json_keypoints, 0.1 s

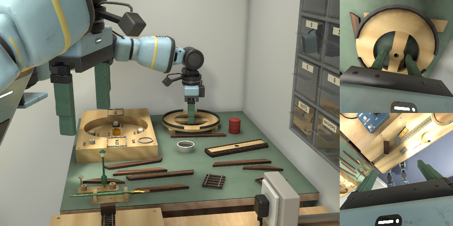R 422 -95 1119, 0 0 -100, 0 -100 0, 110. L 402 749 832, 0 0 -100, -23 97 0, 52. Base. Camera 693 -650 1316, -24 92 -31, 97 25 0
{"right": {"points": [421.8, -94.5, 1238.6, 421.7, -29.5, 1118.6, 421.7, -159.5, 1118.5]}, "left": {"points": [401.2, 749.1, 951.7, 393.2, 783.9, 831.6, 410.1, 714.1, 831.7]}, "base": [0.0, 0.0, 0.000]}

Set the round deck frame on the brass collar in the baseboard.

{"right": {"points": [421.6, -94.8, 1238.6, 421.6, -29.7, 1118.7, 421.6, -159.7, 1118.6]}, "left": {"points": [400.8, 749.1, 945.7, 393.1, 784.0, 825.7, 409.9, 714.2, 825.8]}}
